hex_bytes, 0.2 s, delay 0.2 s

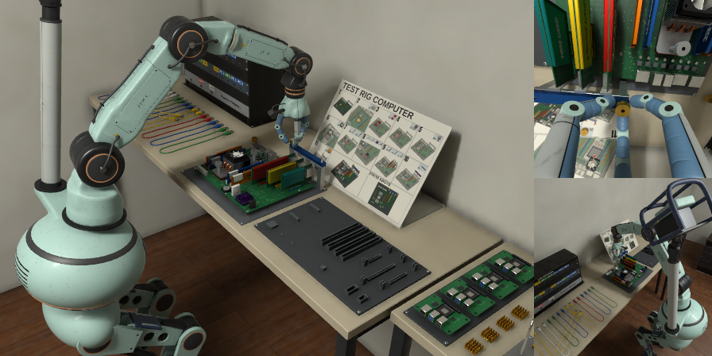R 85 785 1507, 0 100 0, -20 -1 98, 25, tips 0 -21 147, 18 10 146, -18 10 147. Base. Camera 891, 0 52 85, 100 0 0

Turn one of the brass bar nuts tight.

7FF7FD8057F68112FBD28800800800800800800800800800800800800
